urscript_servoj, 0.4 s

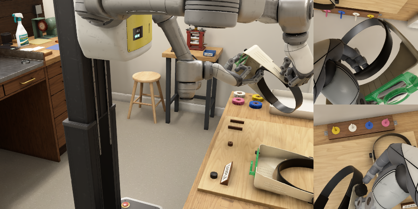R joints 85 46 -81 107 85 -65 122, 627 1 1149, -33 59 -74, 68 -39 -62, 17, tips 15 28 134, 16 74 136, 7 47 80, -11 43 71. L joints 22 18 -69 115 -66 -97 -61, 503 111 1152, 65 60 46, -73 34 59, 66, tips 12 -9 134, 26 -90 135, 7 -93 135, -11 -47 60. Torso joints 880. Base. Camera 571 -1009 1466, -33 85 -40, 93 36 0
servoj([1.4868, 0.7983, -1.4156, 1.8683, 1.4881, -1.1411, 2.1305]) # right
rq_move(214) # right
set_thumb([0.015, 0.028, 0.134]) # right
set_index([0.016, 0.074, 0.136]) # right
set_middle([0.007, 0.047, 0.080]) # right
set_ring([-0.011, 0.043, 0.071]) # right
servoj([0.3757, 0.3159, -1.2063, 2.0016, -1.1450, -1.6888, -1.0677]) # left
rq_move(92) # left
set_thumb([0.012, -0.009, 0.134]) # left
set_index([0.026, -0.090, 0.135]) # left
set_middle([0.007, -0.093, 0.135]) # left
set_ring([-0.011, -0.047, 0.060]) # left
set_torso([0.880])
set_base([0.000, 0.000, 0.0000])

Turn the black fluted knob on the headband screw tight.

servoj([1.2341, 0.9471, -1.4050, 2.0304, 0.8229, -0.5847, 1.6470]) # right
rq_move(230) # right
set_thumb([0.015, 0.032, 0.134]) # right
set_index([0.016, 0.068, 0.136]) # right
servoj([0.3761, 0.3159, -1.2058, 2.0007, -1.1456, -1.6883, -1.0664]) # left
rq_move(128) # left
set_thumb([0.018, -0.056, 0.123]) # left
set_index([0.023, -0.065, 0.131]) # left
set_middle([0.006, -0.069, 0.130]) # left
set_base([0.000, 0.000, 0.0001])
